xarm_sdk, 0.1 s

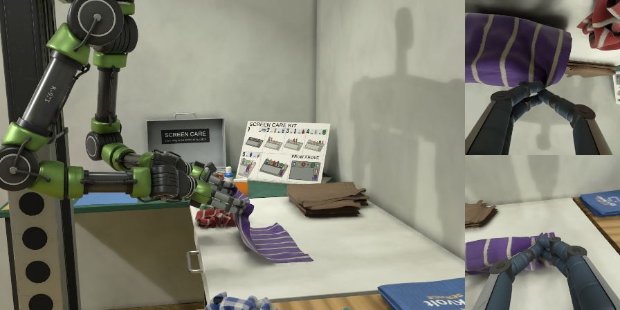R 421 -121 956, 91 0 -41, 0 -100 0, 0, tips 0 -7 144, 12 1 145, -12 2 146. L 422 97 955, 92 0 -40, 0 100 0, 0, tips 0 2 140, 12 -7 144, -12 -6 144. Base. Camera 230 -1441 1326, 13 98 -17, 99 -13 -2
right.set_servo_cartesian([421.3, -120.7, 955.9, 180.0, -65.9, -0.1])
right.set_gripper_position(0)
right.move_thumb(0.0, -6.6, 143.7)
right.move_index(11.5, 0.7, 145.4)
right.move_middle(-11.5, 2.5, 146.2)
left.set_servo_cartesian([422.0, 96.8, 955.5, 179.6, 66.3, 179.9])
left.set_gripper_position(0)
left.move_thumb(0.0, 2.3, 139.8)
left.move_index(11.5, -6.8, 144.2)
left.move_middle(-11.5, -5.7, 143.8)
base.move(0.0, 0.0, 0.0)

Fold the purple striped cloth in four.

right.set_servo_cartesian([419.8, -120.7, 955.7, 180.3, -65.7, -0.4])
right.set_gripper_position(1)
right.move_thumb(0.0, 21.7, 124.5)
right.move_index(11.5, -21.9, 131.9)
right.move_middle(-11.5, -21.3, 130.9)
left.set_servo_cartesian([420.7, 96.6, 955.2, 179.8, 66.0, 180.0])
left.move_thumb(0.0, -16.5, 127.8)
left.move_index(11.5, 12.2, 133.8)
left.move_middle(-11.5, 11.9, 134.7)
base.move(0.0, 0.1, 0.0)
